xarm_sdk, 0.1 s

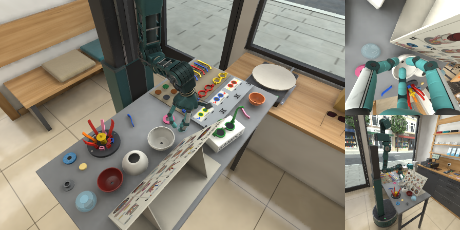R 298 -93 96, 9 -41 -91, -4 -91 41, 18, tips 0 -17 152, 15 9 153, -15 9 152. Base. Camera 617 -502 759, -43 49 -75, 75 67 1
arm.set_servo_cartesian([297.9, -93.4, 95.8, 156.0, -5.6, -0.2])
arm.set_gripper_position(103)
arm.move_thumb(0.0, -17.2, 152.3)
arm.move_index(15.1, 8.7, 152.8)
arm.move_middle(-15.0, 8.7, 151.9)
base.move(0.0, 0.0, 0.0)

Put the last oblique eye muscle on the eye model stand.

arm.set_servo_cartesian([309.8, -30.7, 92.1, 162.1, -5.9, -2.0])
arm.set_gripper_position(102)
arm.move_thumb(0.0, -16.7, 152.2)
arm.move_index(14.8, 9.0, 152.8)
arm.move_middle(-15.4, 8.2, 151.9)
